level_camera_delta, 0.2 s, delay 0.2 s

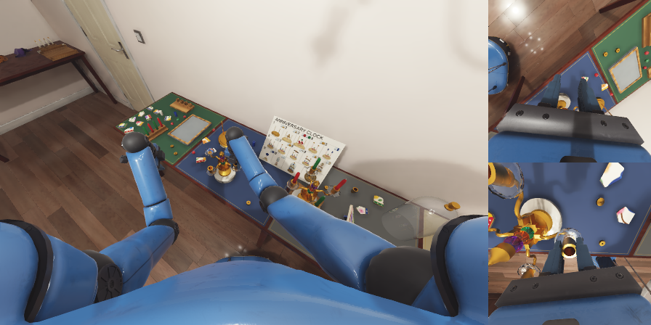R -43 719 496, -1 100 0, 93 1 -36, 26. L -390 623 438, -10 95 28, -15 -29 94, 35. Base. Head -1 54. Camera 1681, 0 81 58, 100 0 0

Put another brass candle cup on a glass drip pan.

R500501501499601499495 L500500500 B500500500
